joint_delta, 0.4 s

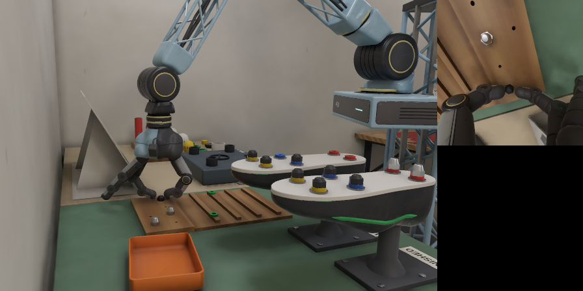R joints -19 50 6 98 -10 32 32, 692 279 21, 0 0 -100, 100 -1 0, 18, tips 0 -22 158, 30 124 157, 0 19 160, -30 124 157. Torso joints 541. Camera 526 1162 316, 2 -98 -18, -100 -3 1

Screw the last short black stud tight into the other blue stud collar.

R500500500501500499500489t500505500i500500500m500495500r500500500
